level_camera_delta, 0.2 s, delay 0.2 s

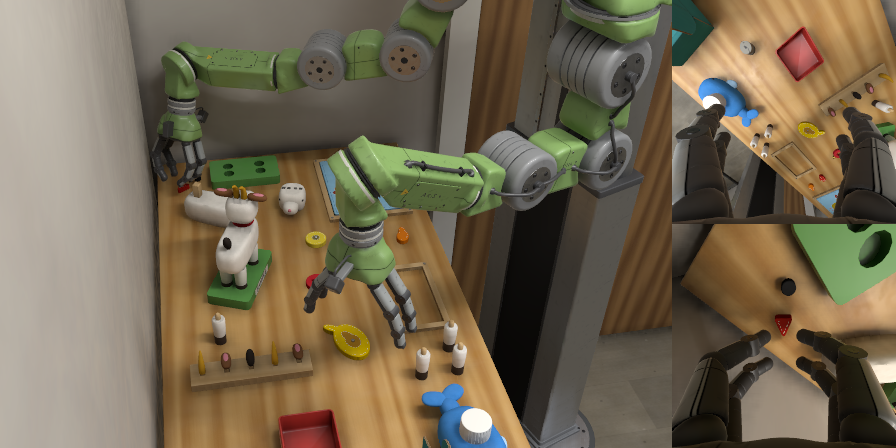R -348 1069 1536, -13 96 -24, 88 0 -47, 28, tips 18 -22 146, 18 22 146, -18 22 147, -18 -22 146. L 37 864 888, 1 100 0, -87 1 49, 126, tips 18 74 147, 18 -74 147, -18 -74 147, -18 74 147. Base. Camera 1115, 0 62 79, 100 0 0

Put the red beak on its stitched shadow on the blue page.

R499524500500502500493t500505500i500495500m500495500r500505500 L500500500 B500500500
